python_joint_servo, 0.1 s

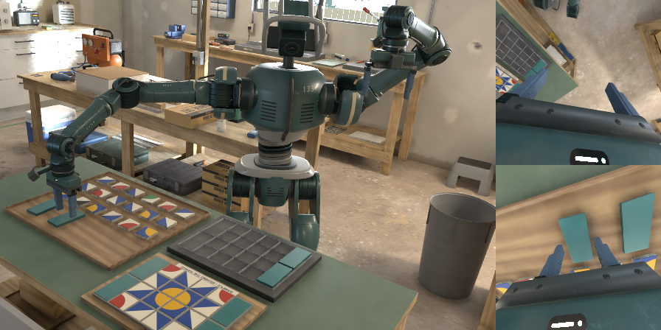R joints 94 84 -120 60 -76 68 12, 339 -680 41, 0 1 -100, -63 -77 -1, 57. L joints 157 47 -119 99 -45 107 -132, 349 242 458, 1 0 -100, 0 100 0, 110. Torso joints 426. Base. Camera 1681 -238 750, -93 7 -37, 5 100 7
right.servo_j([1.648, 1.473, -2.093, 1.047, -1.323, 1.195, 0.211])
right.gripper.move(0.057)
left.servo_j([2.738, 0.815, -2.069, 1.733, -0.781, 1.860, -2.304])
left.gripper.move(0.110)
torso.move(0.426)
base.move(0.000, 0.000, 0.000)

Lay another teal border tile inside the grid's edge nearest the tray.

right.servo_j([1.603, 1.447, -2.107, 1.028, -1.292, 1.148, 0.208])
left.servo_j([2.739, 0.816, -2.069, 1.734, -0.781, 1.860, -2.304])
